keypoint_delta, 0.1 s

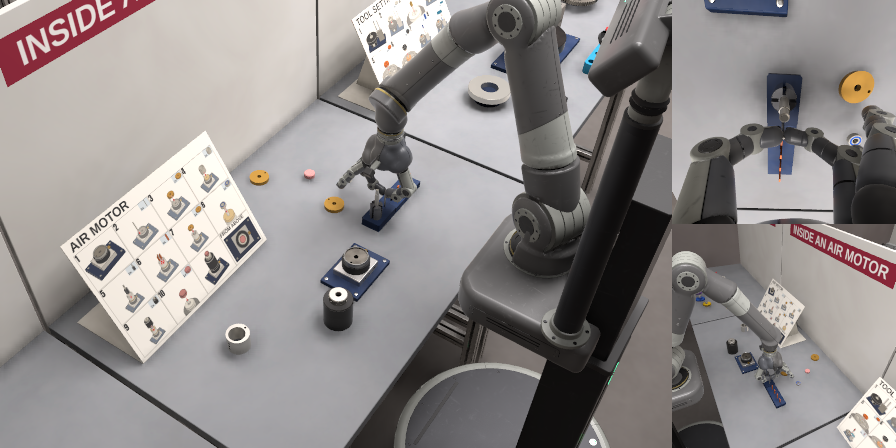R 128 1250 1341, -1 100 0, -83 -1 56, 0, tips 0 -13 157, 30 107 170, 0 9 160, -30 107 170. Base. Camera 1311, 1 71 70, 100 -1 0

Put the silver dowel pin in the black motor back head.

R500495500t500504498i500492504m500493497r500492504 B500500500
